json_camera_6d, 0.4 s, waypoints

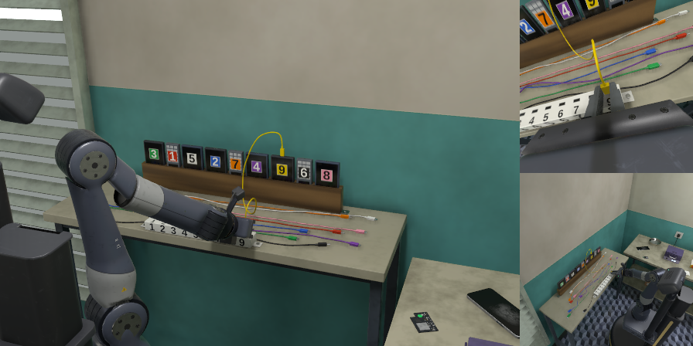R -41 143 1597, 33 14 93, 93 12 -35, 15. Base. Camera 1639, -2 -92 -38
{"arm": {"position": [-0.041, 0.143, 1.597], "rotation": [0.159, -0.984, 0.086, 0.929, 0.119, -0.350], "gripper": 0.015}, "base": [0.000, 0.000, 0.000]}

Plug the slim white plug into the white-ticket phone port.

{"arm": {"position": [-0.042, 0.142, 1.595], "rotation": [0.156, -0.984, 0.086, 0.931, 0.117, -0.347], "gripper": 0.030}, "base": [0.000, 0.000, 0.000]}
